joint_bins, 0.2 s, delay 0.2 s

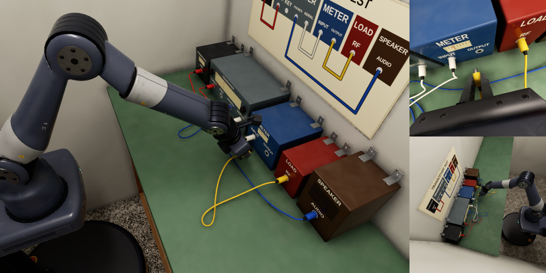R joints 15 44 77 21 29 -34, 666 -120 74, 53 4 -85, 6 -100 -1, 16. Torso joints 510. Base. Camera 294 -584 730, 31 62 -72, 91 -41 4

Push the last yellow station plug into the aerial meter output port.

128 130 126 128 128 128 0 128 128 128 128
